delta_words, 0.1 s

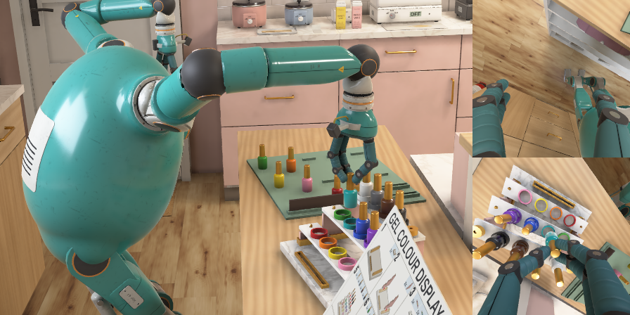R 215 544 1356, -4 100 4, -72 -6 69, 5, tips 0 -9 145, 12 13 146, -12 12 146. L -229 532 2169, 0 100 0, 42 0 -91, 126, tips 0 75 145, 12 -74 147, -12 -74 147. Base. Camera 750, -1 34 94, 100 4 0

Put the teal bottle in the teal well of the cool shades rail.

R right 3 down 16 near 4 tipaway 0 close 5t500508496i500493497m500493497 L right 0 B500500500
